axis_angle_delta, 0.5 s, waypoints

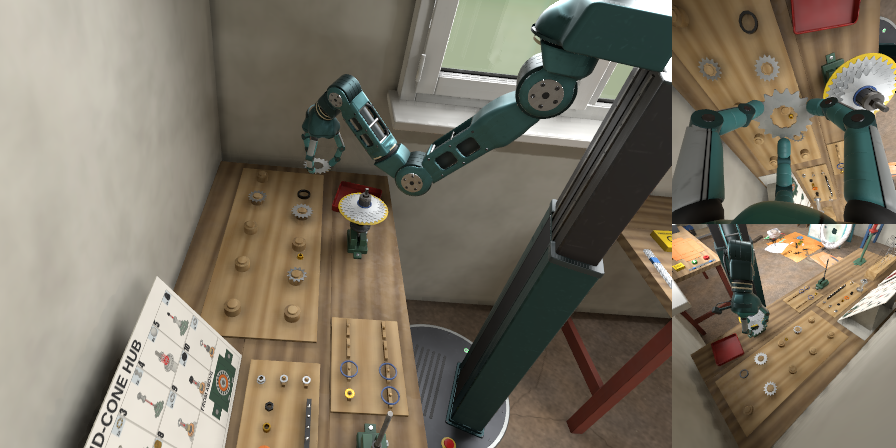R 548 -25 250, 0 1 -100, -87 49 0, 59, tips 0 -36 152, 34 19 153, -34 19 153. Base. Camera 189 924 914, 21 -72 -66, -92 -37 11

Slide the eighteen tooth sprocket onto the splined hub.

position: 0.2 0.2 -0.1; rotation: -0.69 0.72 -0.01 0.1; gripper: 4.4; thumb: 0.0 1.4 -0.5; index: -2.0 -1.1 -0.8; middle: 2.0 -1.1 -0.7
base: -2.8 0.1 -4.3
